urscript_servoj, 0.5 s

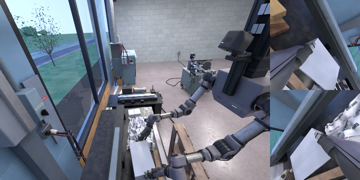R joints 30 -3 60 40 -57 65, 661 -84 1059, 19 96 -23, 62 -30 -73, 34, tips 56 104 74, 31 147 91, 5 158 95, -21 149 92, -45 123 84. L joints 30 -4 60 39 -57 65, 662 79 1060, 19 -96 -23, -62 -30 72, 35, tips 56 -104 74, 31 -148 91, 5 -159 95, -21 -148 91, -45 -123 83. Torso joints 700. Base. Camera 835 521 1922, -16 -86 -48, -98 20 -4
servoj([0.5266, -0.0581, 1.0503, 0.6915, -1.0028, 1.1345]) # right
rq_move(165) # right
set_thumb([0.056, 0.104, 0.074]) # right
set_index([0.031, 0.147, 0.091]) # right
set_middle([0.005, 0.158, 0.095]) # right
set_ring([-0.021, 0.149, 0.092]) # right
set_little([-0.045, 0.123, 0.084]) # right
servoj([0.5296, -0.0673, 1.0463, 0.6821, -0.9977, 1.1334]) # left
rq_move(163) # left
set_thumb([0.056, -0.104, 0.074]) # left
set_index([0.031, -0.148, 0.091]) # left
set_middle([0.005, -0.159, 0.095]) # left
set_ring([-0.021, -0.148, 0.091]) # left
set_little([-0.045, -0.123, 0.083]) # left
set_torso([0.700])
set_base([0.000, 0.000, 0.0000])

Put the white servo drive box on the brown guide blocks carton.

servoj([0.5360, -0.0729, 1.1695, 0.7449, -1.1261, 1.1818]) # right
rq_move(205) # right
set_index([0.029, 0.132, 0.107]) # right
set_middle([0.005, 0.134, 0.119]) # right
set_ring([-0.019, 0.133, 0.108]) # right
set_little([-0.044, 0.121, 0.086]) # right
servoj([0.5398, -0.0824, 1.1638, 0.7359, -1.1246, 1.1800]) # left
rq_move(206) # left
set_index([0.029, -0.130, 0.109]) # left
set_middle([0.005, -0.134, 0.118]) # left
set_ring([-0.020, -0.137, 0.104]) # left
set_little([-0.044, -0.120, 0.088]) # left
set_torso([0.701])
